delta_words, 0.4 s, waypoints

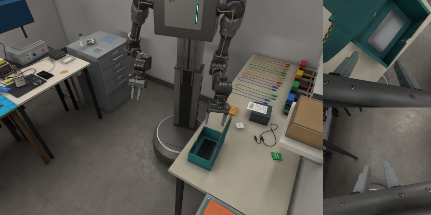R -188 863 1037, -20 82 -53, -94 0 35, 30. L 273 866 811, -14 94 -31, -99 -13 7, 80. Base. Camera 997, -2 68 74, 100 2 0

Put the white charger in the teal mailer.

R right 0 L right 63 up 1 away 96 tipaway 8 ccw 27 tipleft 5 B500500500
